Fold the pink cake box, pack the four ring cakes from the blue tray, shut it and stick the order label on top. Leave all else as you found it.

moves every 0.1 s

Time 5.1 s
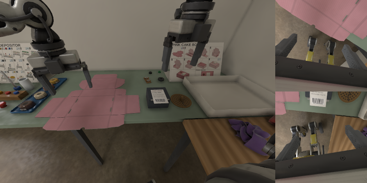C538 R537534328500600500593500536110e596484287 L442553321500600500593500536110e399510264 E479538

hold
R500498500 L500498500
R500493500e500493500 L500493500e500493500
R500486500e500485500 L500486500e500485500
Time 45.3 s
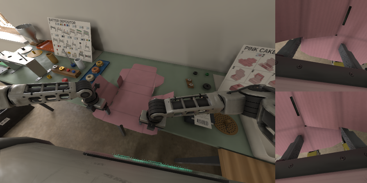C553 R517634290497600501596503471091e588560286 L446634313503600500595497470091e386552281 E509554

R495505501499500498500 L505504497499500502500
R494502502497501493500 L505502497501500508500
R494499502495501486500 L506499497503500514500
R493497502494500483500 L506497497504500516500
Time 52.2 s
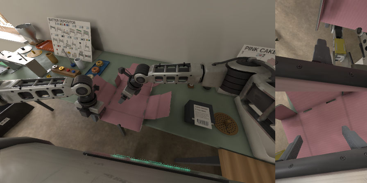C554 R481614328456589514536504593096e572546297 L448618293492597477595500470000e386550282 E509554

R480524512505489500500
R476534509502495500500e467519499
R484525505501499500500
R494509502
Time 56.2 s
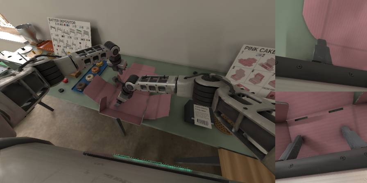C553 R471632334454588514530500595095e556558295 L472621379507597522595500470000e424555311 E509554

L499513501
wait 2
L500502501
hold
L499502500
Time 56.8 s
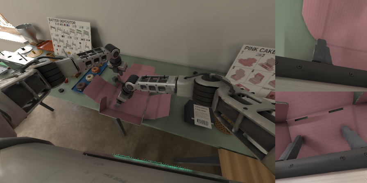C553 R471632334454588514530500595095e556558296 L472622379507597523595500470000e424556310 E509554

L499503498
L498503495
L497501492
L495497490501500500500
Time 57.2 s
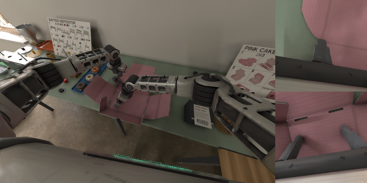C553 R471632334454588514530500595095e556558296 L471622377507597523595500470000e422557309 E509554

L495493489
L494490485501500499500e480493494
L493488481502500499500
L492488477502500499500
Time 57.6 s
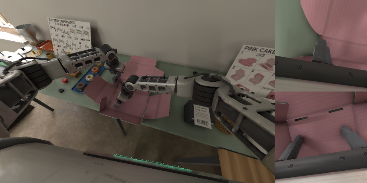C554 R470632334454588514530500595095e555558295 L469616371509596528595500470000e413554306 E509554

L491490473501499500500
L490493470501499500500
L489497469502500499500
L489502469502500499500
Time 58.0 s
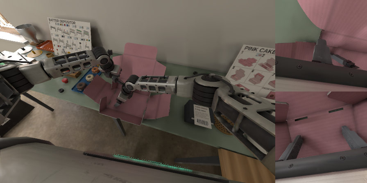C553 R470632334454588514530500595095e555558295 L466612360510594533595500470000e402553300 E509554

L490507470502500499500
L491510475501500499500
L493512480500500499500
L495511487500500500500
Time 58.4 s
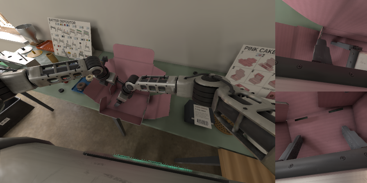C553 R471632334454588514530500595095e556558296 L463614349512592536595500470000e395553293 E509554

L497509493
R508503496 L498507497
R521487492e526486505 L498507498
R531470488
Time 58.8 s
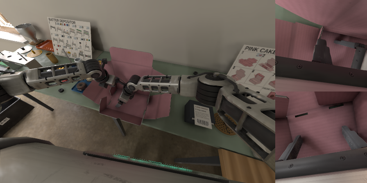C554 R475630332455588514530500595096e561556296 L462615348512592537595500470000e394553292 E509554

R533459487
R533461483498500496500
R534467477497500491500
R534473471496500487497e521468501
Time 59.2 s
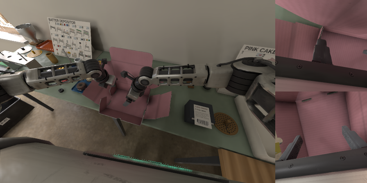C554 R489614324460591513530500595096e577544297 L462615348512592537595500470000e394553292 E509554

R533480468494500484497
R532483467494499481500
R531484466494499481500
R530491468494500482500
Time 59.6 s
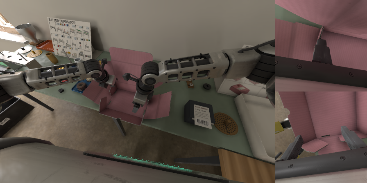C554 R502607310484598505529500596093e580533297 L462615348512592537595500470000e394553292 E509554

R527504472495500484500
R519509480496500489500
R508506491498500495500
R502502498499500498500
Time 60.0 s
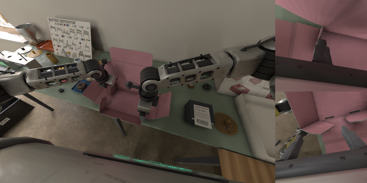C554 R510608302499600500530500595093e579532298 L462615348512592537595500470000e394553292 E509554

hold
hold
R500510503e496501501
R501519507500500500497e495506501
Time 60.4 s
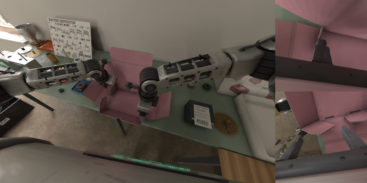C554 R510610302500600500530500596093e578532298 L462615348512592537595500470000e394553292 E509554

R502516510e498508500
R503507513500500500488
R505500517
R506498520500500500492
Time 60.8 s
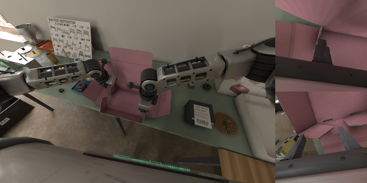C554 R511613307500600499529501596078e578533298 L462615348512592537595500470000e394553292 E509554

R507501523
R507506523501500500495
R507509520
R506510515
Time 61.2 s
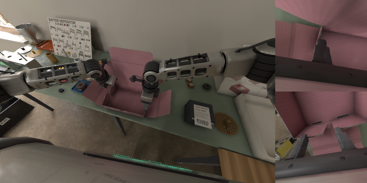C554 R514614316499600499529501596065e579534298 L462615348511592537595500470000e394553292 E509554

R504514509498500500500
R502516505495500501500 L499502499
R501515501 L498485497
L494465495499500500510
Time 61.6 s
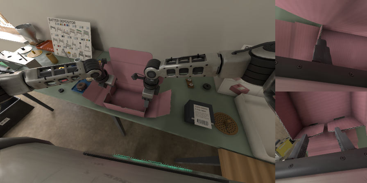C553 R515615320498600495530505595063e579536298 L462613347511593536595500470000e394552292 E509554

L481460498501500499508
L467469500501500499508
L456481503502500499500
L451489504502500499508
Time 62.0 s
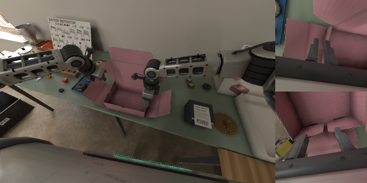C553 R515615320498600496530505595063e579536298 L449599346512592538595500470014e384543283 E509554

L449494505502500499500
L450498506502500499505
L454511508501501497500
L458524510499502495503
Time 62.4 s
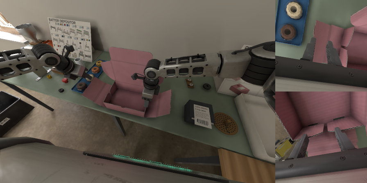C553 R515615320498600496530505595063e579536298 L428599348515590541595498469027e377536270 E509554

L463533511498503494500
L468534511499503494500
L481523508
hold
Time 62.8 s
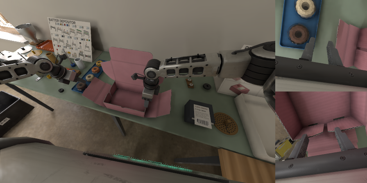C553 R515615320498600496530505595063e579536298 L415611352524589539594490466030e376537269 E509554

hold
hold
L500501501499500500500
hold
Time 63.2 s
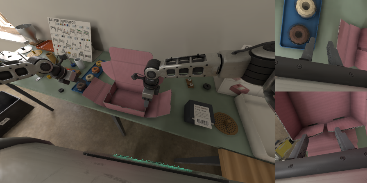C553 R515615320498600496529505595063e579536298 L415611352524589538594490466030e376537269 E509554

L504505499500499500500
L510514495500497500500
L517512492500497501500
L523496492500497502500
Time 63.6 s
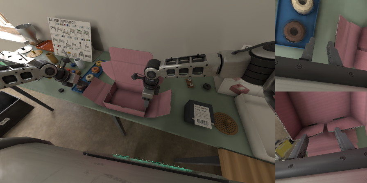C553 R515615320498600496529505595063e579536298 L419614350522589539595490469030e377538269 E509554

L525484493501497504500
L524482494501498504500e502496506
L521484495500498504509
L519485496500498504500
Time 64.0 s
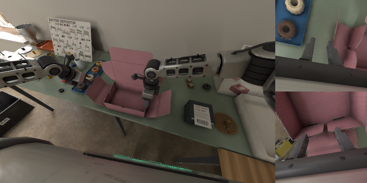C553 R515616320498600496529504595064e579536298 L428607347515590542596497473034e377536271 E509554

L524489494500499504514
L534492492
L540498491500500501512
L538504491
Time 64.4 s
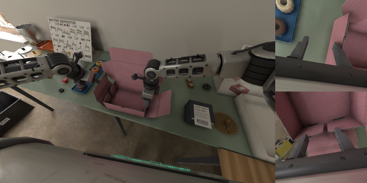C553 R515616320498600496529505595063e579536298 L441602344511590543597500474060e380540276 E509554

L533510493499500500512
L527513494
L522515495500500500511
L518517496
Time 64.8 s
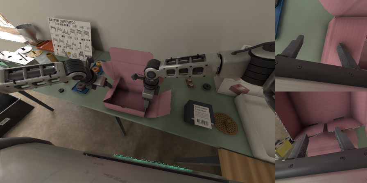C553 R515616320498600496529505595063e579536298 L453607340511590543597501475081e385546283 E509554

L518515496500501499503
L518513496
L518515496499501500486
L518519496
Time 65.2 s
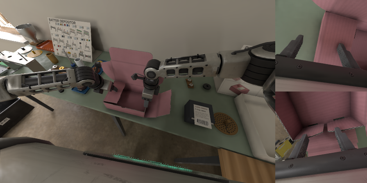C553 R515616320498600496529505595063e579536298 L460613339512590543597500474071e389552286 E509554

L513523497499500500485
L507524499
L500523501500500500485
L496522502
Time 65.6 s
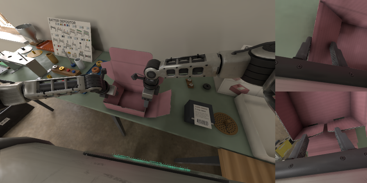C553 R515616320498600496529505595063e579536298 L463621338511590543597500474042e392557287 E509554

L497520501499501500490
L496516502499500500493
L497513501499500500490e500500501
L496511502500500500493
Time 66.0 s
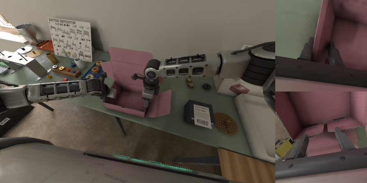C553 R515615320498600496529505595063e579536298 L461627338511590542597500474028e392558287 E509554

L497508502500500500490
L495506503499500501490
L494504503499500501490
L493503503500500502490
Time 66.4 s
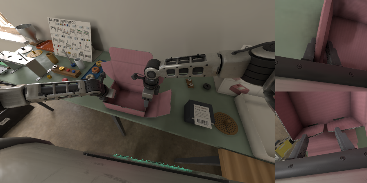C553 R515615320498600496529505595063e579536298 L461628338514590542596498474025e391557286 E509554

L493503503500500503490
L493503503500500503490
L494507503500500503490
L494511503500500503490
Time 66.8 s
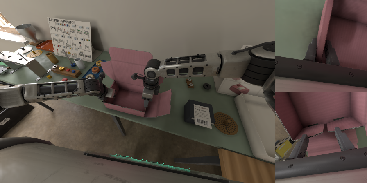C553 R515615320498600496529505595063e579536298 L460628339514590542596497473020e391557286 E509554

L495517503500500503490
L495522502500499503490
L495524502
L497522501498500503492
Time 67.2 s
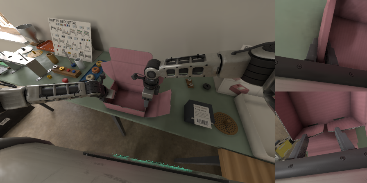C553 R515615320497600496530505595064e579536298 L460630339513589544597498474016e391558286 E509554

L497520501498500502492
L497520500498500502492
hold
hold
